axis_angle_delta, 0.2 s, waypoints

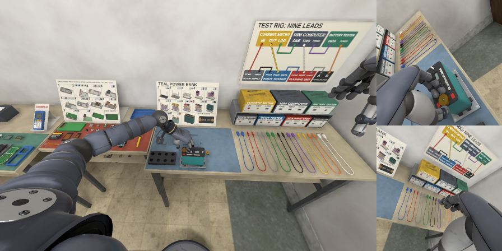R 444 -192 560, 0 0 -100, 100 0 0, 96, tips 15 -12 123, 21 106 124, 4 106 125, -13 107 122, -28 104 102. L 525 200 123, -1 1 -100, -28 96 1, 22, tips 14 -28 124, 23 -66 125, 6 -66 125, -10 -43 56, -22 -41 51. Base. Camera 126 28 740, 66 24 -71, 34 -94 0

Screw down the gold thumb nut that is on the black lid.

right position: 0.0 0.0 0.0; rotation: -0.71 -0.71 0.00 0.1
left position: 0.0 -0.2 0.0; rotation: -0.02 -0.01 1.00 24.0; gripper: 2.3; thumb: 0.1 0.1 0.0; index: 0.1 -0.1 0.0; middle: 0.0 -0.1 0.0; ring: 0.0 0.2 0.3; little: 0.0 0.1 0.2
base: 0.0 0.0 0.0
